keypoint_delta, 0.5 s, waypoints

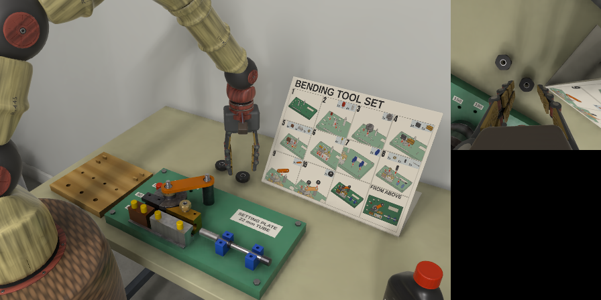R 28 694 971, 0 100 -1, 100 0 6, 54. Base. Camera 754, -2 55 83, 100 3 0

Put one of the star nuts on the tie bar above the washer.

R502517500500500501500499500 B500500500
